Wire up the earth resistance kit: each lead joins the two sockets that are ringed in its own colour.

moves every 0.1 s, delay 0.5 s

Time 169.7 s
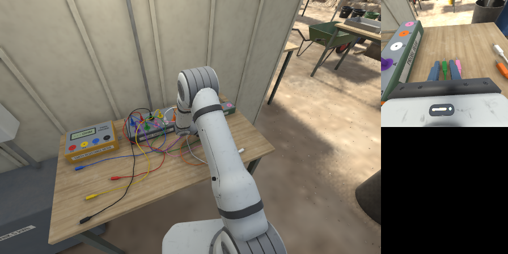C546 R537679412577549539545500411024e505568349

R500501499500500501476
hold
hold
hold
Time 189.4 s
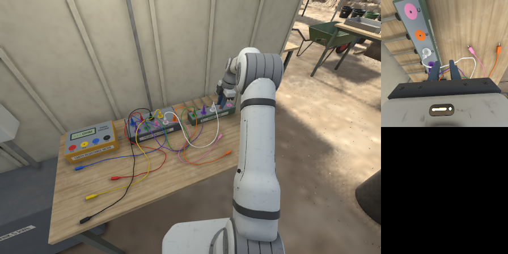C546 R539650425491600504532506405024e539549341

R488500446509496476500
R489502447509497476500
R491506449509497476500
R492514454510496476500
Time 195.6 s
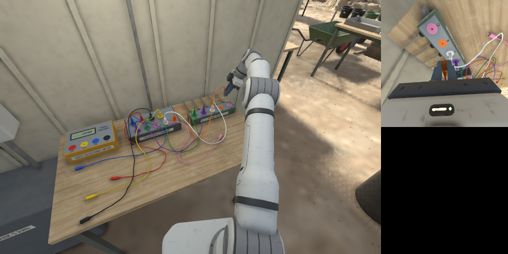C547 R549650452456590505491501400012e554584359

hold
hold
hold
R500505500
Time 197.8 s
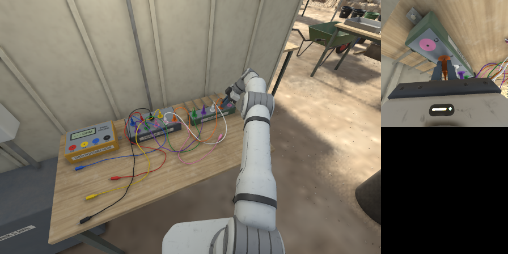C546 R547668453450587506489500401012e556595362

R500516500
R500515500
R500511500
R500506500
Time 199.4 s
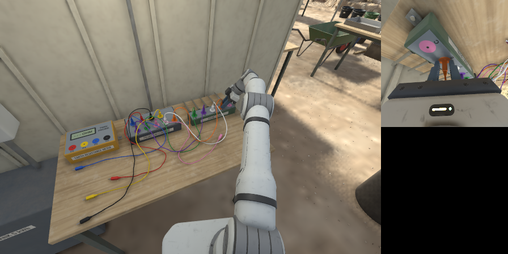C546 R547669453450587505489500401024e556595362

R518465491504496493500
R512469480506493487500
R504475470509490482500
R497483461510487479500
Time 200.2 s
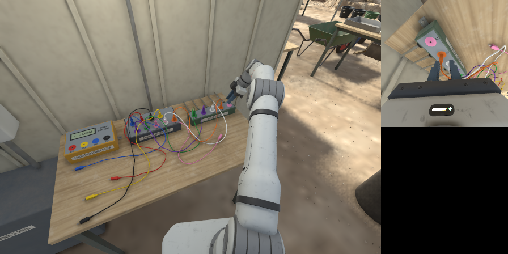C546 R554653445465593510499510401024e555571353

R485500453511486476500
R486499459510488479500
R488499466508490483500
R491500471506491486500
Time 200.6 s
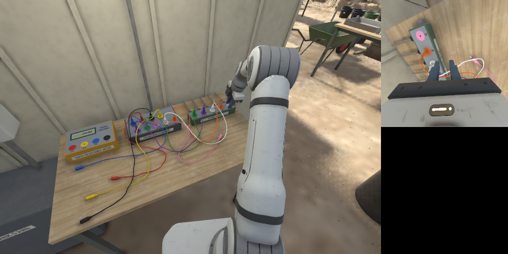C546 R550650426495598522526522406024e543544335

R492501473506492487500
R492501474506492487500
R492501475506492487500
R492503473506492485500
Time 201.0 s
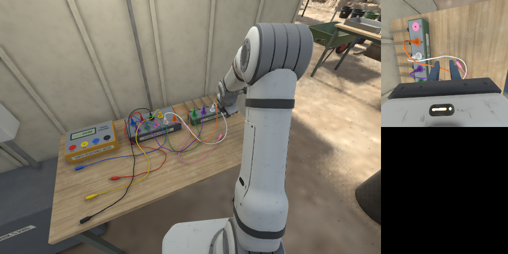C546 R545649409518591537549525416024e534532320

R491506470508491483500
R490510468509490482500
R491522472510488480500
R493534479511486478500
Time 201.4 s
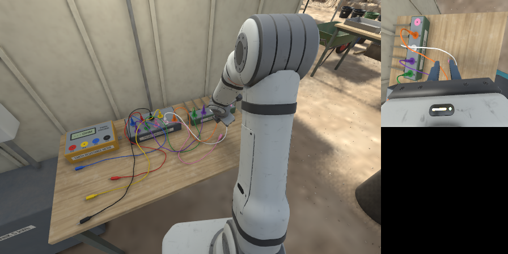C546 R541650398529583548563521425024e529528313

R496541491510488481500
R499540500508491486500
R501530502504495492500
R501518502
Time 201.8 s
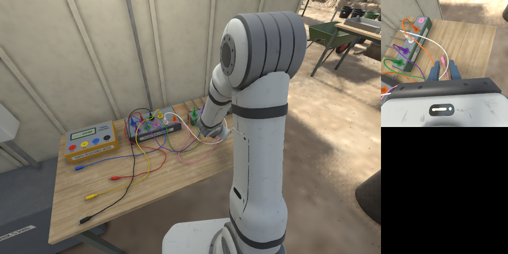C546 R537654386541567562577511437024e522529315

R501507501
R501502500
hold
hold
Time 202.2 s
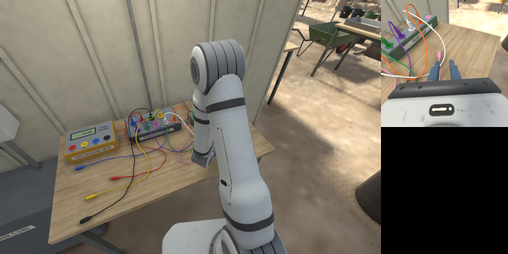C547 R536670383543550575586500450024e512547335

R502501508
R504503517
R507506528500499500500
R509507535
R509507535
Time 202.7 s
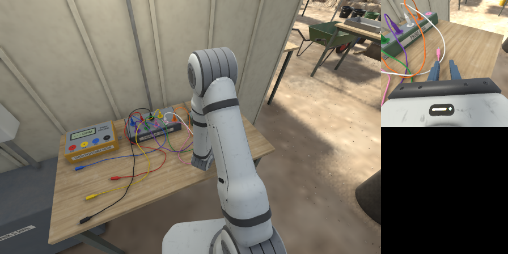C546 R536672384544550575586500450024e511549338

R507508528500499500500
R505510519
R504512512
R503510507
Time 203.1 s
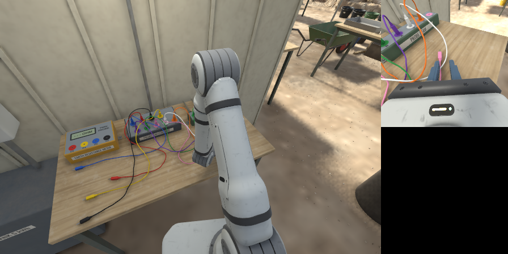C546 R539673392543550575587500450024e516552341

R502507503
hold
hold
hold
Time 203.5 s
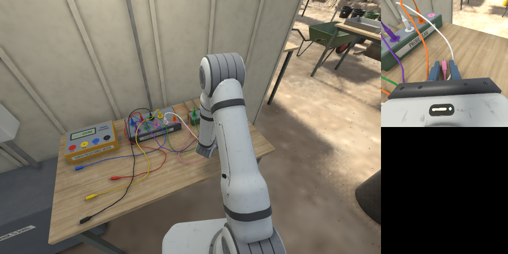C546 R541677403543550575587500451024e519557346

R500500500500500500476
hold
hold
hold
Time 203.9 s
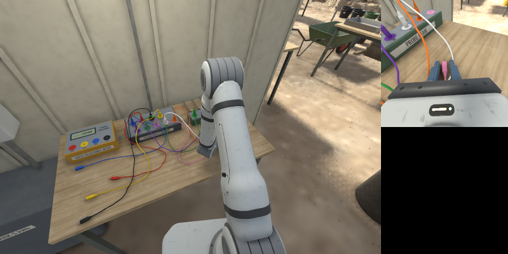C546 R542680404542550576587500451024e519559347

hold
hold
hold
hold
hold
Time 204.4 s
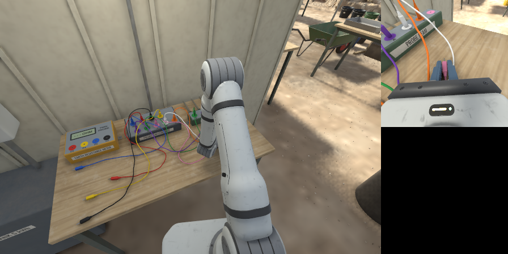C546 R542680404542550576587500451012e519559347

R500495499
R500487499500500501500
R500473500500501502500
R500460500499504505500
R501453500496509512500
R502452500494514519500
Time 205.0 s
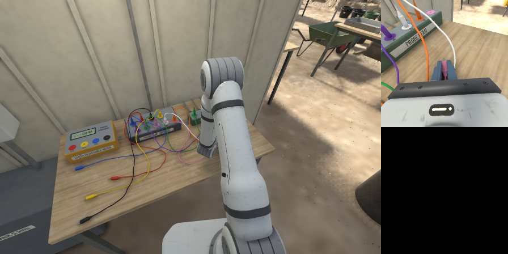C546 R542680404542550576587500451012e519559347

R503455504493516522500
R504459508493516523500
R504466512494514520500
R505473515495512518500
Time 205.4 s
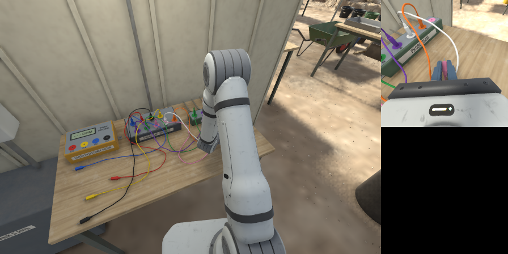C547 R542668404543553573585504448012e522544335

R507480518495511516500
R509484521496511515500
R511488524496511515500
R511491526495511516500
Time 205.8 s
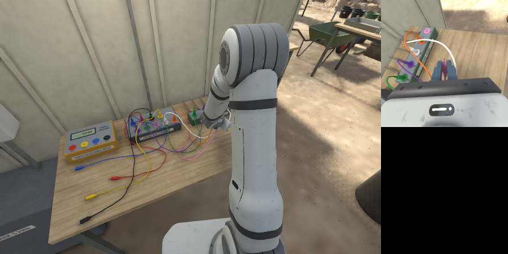C546 R544650406538572558567522429012e528531318

R512495530494513518500
R514497536493515522500
R515499540493516524500
R516499542493517525500
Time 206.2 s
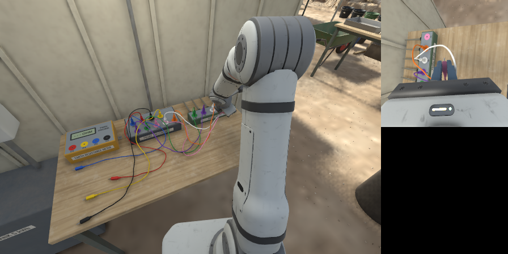C546 R547641414529583548549530418012e533531318

R515499542493517525500
R515498542493517525500
R516502541494517524500
R515509541494518524500
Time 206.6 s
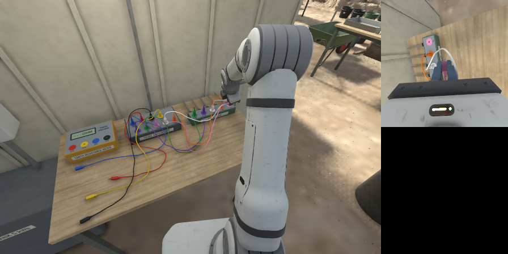C546 R553639428512593535523532408012e540539330

R512521533494517524500
R507535522493517524500
R504540511495514519500
R501538504497508512500
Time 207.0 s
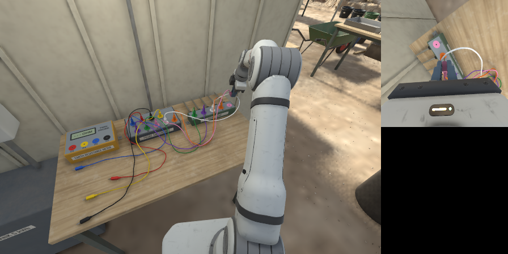C546 R559639445486596525489523403012e551558346

R500529501499503505500
R500519500
R500509500500501500500
hold
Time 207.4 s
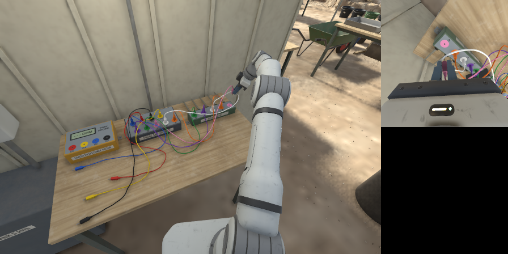C547 R563650457460589522460505408012e561583357

hold
hold
R500506499
R500513499
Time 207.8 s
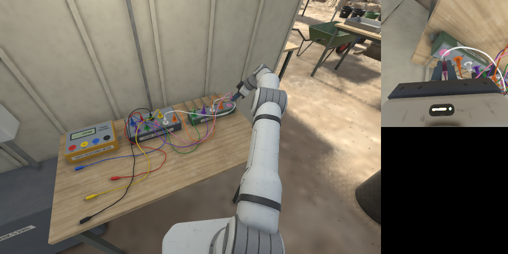C547 R563661457455586522456500410012e562589358

R498513500
R496507501500500499500
R497503501
R499504500
R501505500
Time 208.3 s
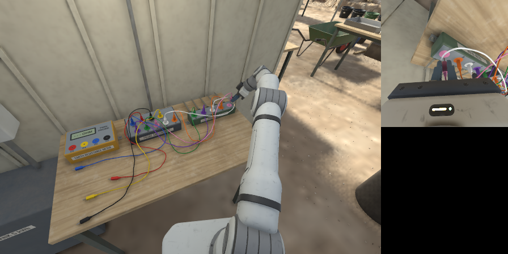C546 R563663457455586522456500410012e563589359

R501505499
hold
hold
hold
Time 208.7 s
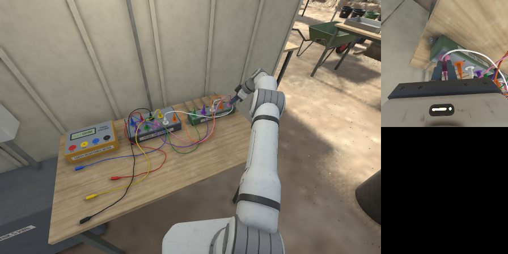C546 R562666458456587522456501410012e562590359

R501504500
R501506500
R501507500
R501508500
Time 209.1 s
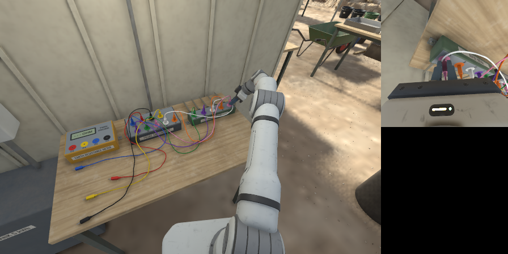C546 R562667458455586523456501410012e562591359

R501509500
R501511500
R501513500
R501514500
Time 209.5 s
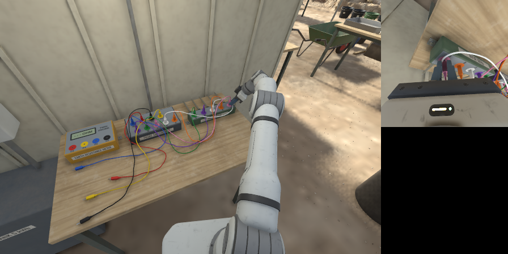C546 R562668458455586523456501410012e562592360

R500514500
R500516500
R500517500
hold
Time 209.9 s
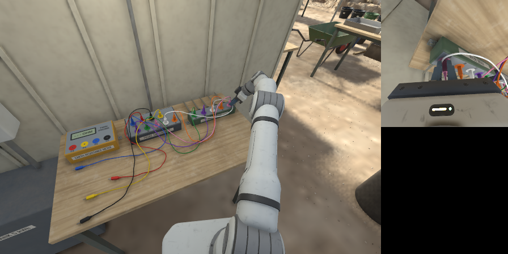C546 R562669458455586523456501410012e562593360

hold
R500516500
R500511500
R500507500
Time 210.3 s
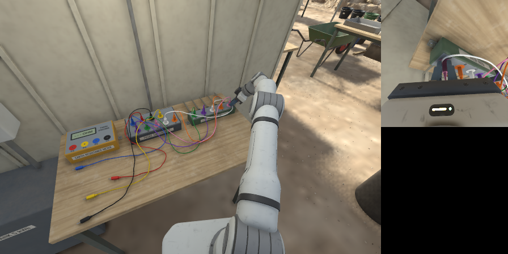C546 R562669459454586524456501410012e563593360

R500503500
R500500499
R500499499
hold
hold
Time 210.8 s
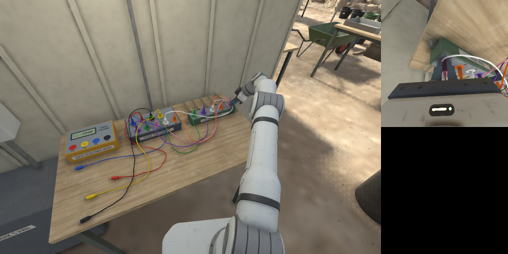C546 R562669458454586523456501410012e563593360

R500499499500500500512
hold
hold
hold
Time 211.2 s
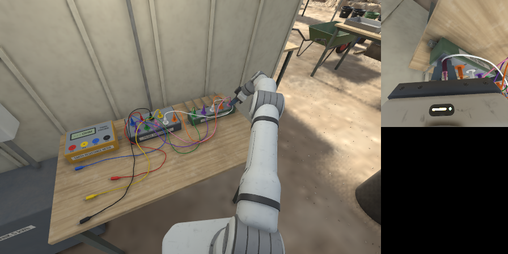C547 R562669458455587523455500410012e562592359

hold
hold
hold
hold
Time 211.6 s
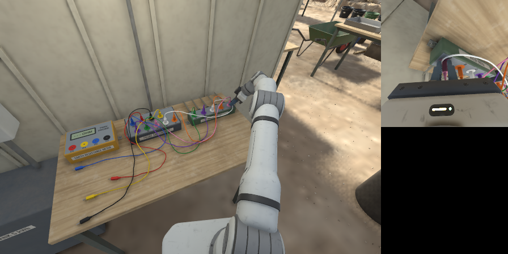C546 R562669458455587523455501410022e562591359

R501495500
R503487499
R506472497
R509460495499500500500
R511451494497503500500
R511447492493506501500
R507444490490509502500
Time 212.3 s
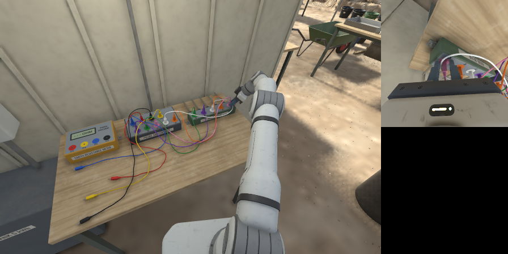C547 R562667458455587523455500410024e562590359

R501446487488511502500
R488452481488512502500
R473462475487512503500
R461475471487512503500
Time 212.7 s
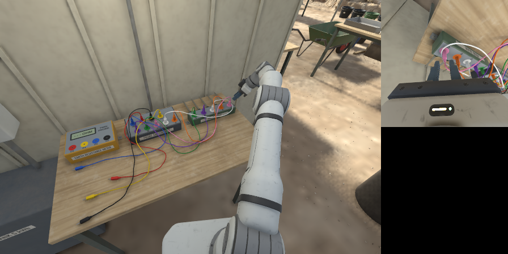C546 R566651456456587521453498412024e563583356

R454489470487512502500
R450497470487512502500
R449500470487512502500
R450502471487512503500
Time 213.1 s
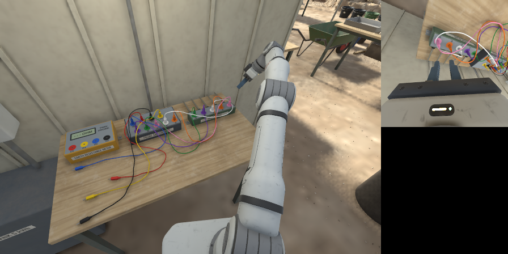C547 R564629449456589514440483422024e560571351

R450503471487512503500
R450503471487512502500
R449502471487512502500
R449502471487512503500
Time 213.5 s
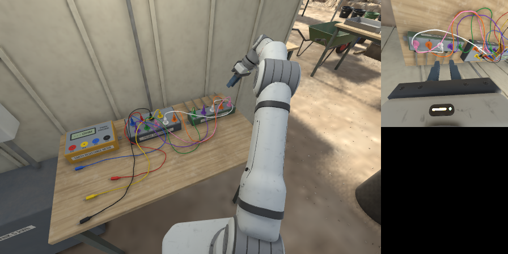C546 R545625437455589505428467439024e550555344

R449502471487512503500
R449502472487512502500
R449502472487512502500
R450502471488512503500
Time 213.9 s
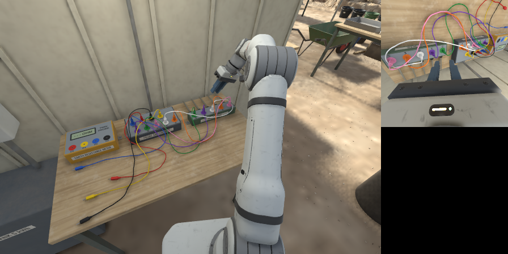C546 R524626425453588497420456460024e541546337

R450502471488512503500
R449502471487512503500
R449502472487512503500
R449502472487512502500
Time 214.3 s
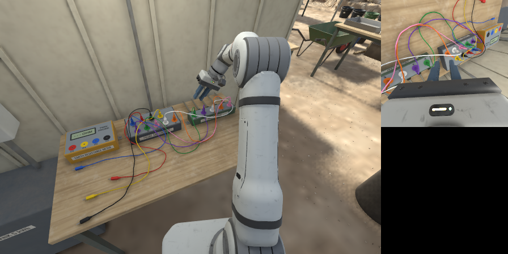C546 R503627413449586490416448484024e532541332

R449502472487512502500
R449502472487512503500
R450502472487513503500
R450502471487513503500
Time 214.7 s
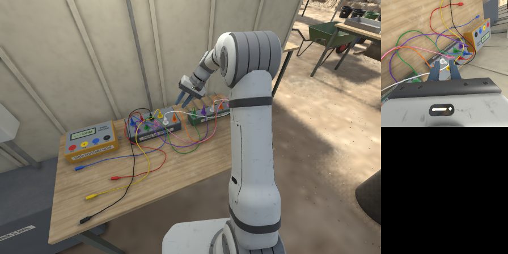C546 R481628401444581484417444508024e524538328

R449502471487512503500
R449502472488512502500
R449502473488512502500
R449502472487512503500
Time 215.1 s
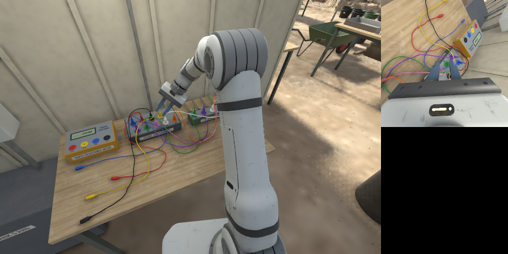C546 R460629389438576480423446533024e517536324

R449503472487512503500
R449503473487513503500
R450502472487513503500
R450504472487512502500
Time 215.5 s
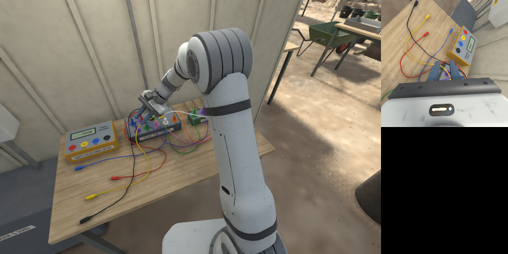C547 R439630377433571479432452556024e508536320

R451507473488512502500
R452515475488513503500
R457524477487513503500
R466537483487512503500
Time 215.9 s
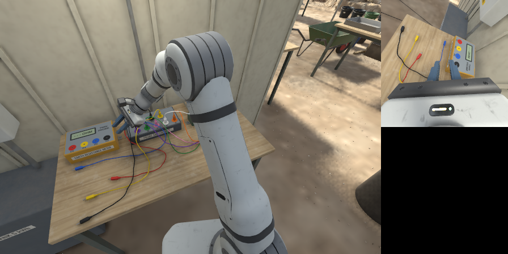C546 R417632366426564479446462575024e499537317

R476547489488512502500
R487553495488512502500
R494554499488512502500
R497551501491510502500
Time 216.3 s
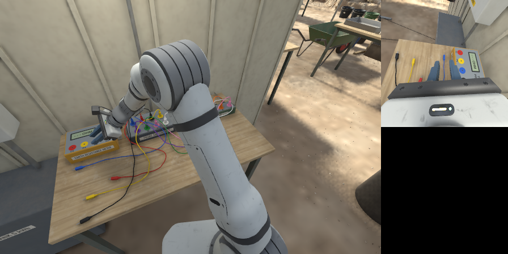C546 R397636355421558482462476589024e488541315

R498544501494506502500
R499530500497503501500
R500517500
R499506499
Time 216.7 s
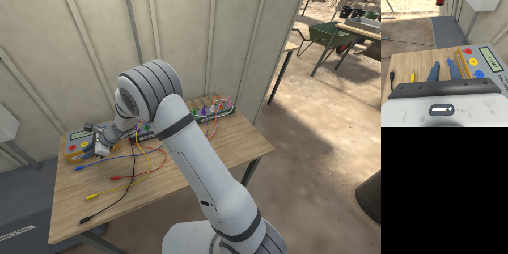C546 R388656351416553485478492597024e477553320

hold
R500500500
hold
hold
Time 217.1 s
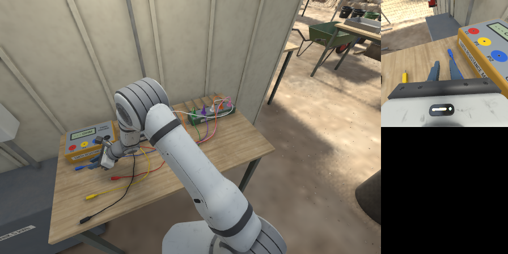C547 R387672351414550488486500599024e472563324

hold
R492501501
R482503503
R469506504
R462507506500501500500
R463508505
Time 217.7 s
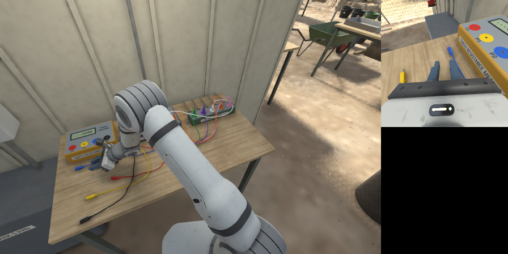C546 R387673351414550488486500599024e472563325

R470509504500501501500
R481511503
R489514501
R495512500
